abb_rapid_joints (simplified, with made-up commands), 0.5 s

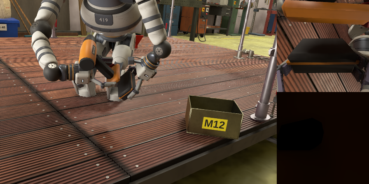R joints 84 5 107 46 146 74 99, 389 138 230, -42 91 2, 75 36 -56, 108. L joints 142 -4 -25 103 72 -60 36, 344 199 164, -26 -55 -80, -85 -27 46, 111. Torso joints 161. Camera 1411 398 502, -94 -14 -31, -17 98 9
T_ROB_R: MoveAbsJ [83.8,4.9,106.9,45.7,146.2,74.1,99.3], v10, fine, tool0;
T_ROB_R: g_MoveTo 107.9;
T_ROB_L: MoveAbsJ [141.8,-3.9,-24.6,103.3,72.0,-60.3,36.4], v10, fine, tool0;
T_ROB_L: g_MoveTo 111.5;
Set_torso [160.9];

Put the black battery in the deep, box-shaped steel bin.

T_ROB_R: MoveAbsJ [85.7,8.0,104.0,51.5,143.5,73.3,102.4], v50, fine, tool0;
T_ROB_R: g_MoveTo 92.6;
T_ROB_L: MoveAbsJ [139.9,0.8,-31.8,95.6,67.4,-65.8,40.1], v150, fine, tool0;
T_ROB_L: g_MoveTo 101.7;
